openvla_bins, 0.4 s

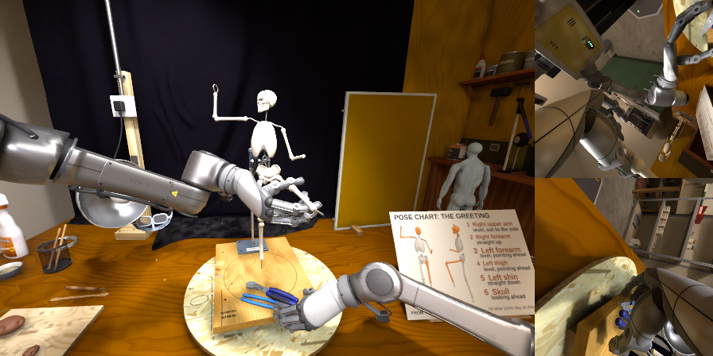R 74 334 564, -43 32 84, -77 36 -53, 80, tips 11 4 133, 25 99 136, -1 100 135, -13 97 132. L 78 44 451, 98 -8 18, -20 -62 76, 50, tips 10 0 135, 25 -83 136, 6 -49 125, -6 -91 136. Base. Head 0 15. Camera 543, 0 -97 -26

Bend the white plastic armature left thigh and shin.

128 129 128 128 128 128 203 128 128 128 128 127 128 128 127 128 128 128 128 128 131 129 140 127 133 87 128 128 128 128 128 128 128 131 125 128 127 128 128 128 128 128 128
